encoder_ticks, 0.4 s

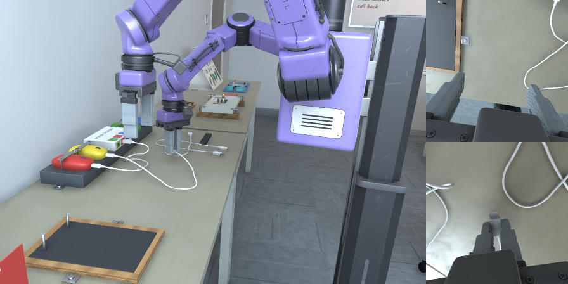R joints 107 16 57 97 -55 -72 120, 468 -29 40, 0 0 -100, -47 -88 0, 15. L joints 169 30 8 123 -21 -65 53, 414 274 193, 0 0 -100, 15 -99 0, 92. Torso joints 665. Base. Camera 22 977 413, 29 -91 -30, -95 -31 4
3270,2233,2701,3148,1427,1224,3410,15,3968,2390,2137,3446,1811,1308,2654,92,665,0,0,2048

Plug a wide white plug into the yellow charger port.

3225,2267,2789,2983,1475,1078,3043,0,3966,2390,2137,3446,1810,1309,2654,92,665,0,0,2048
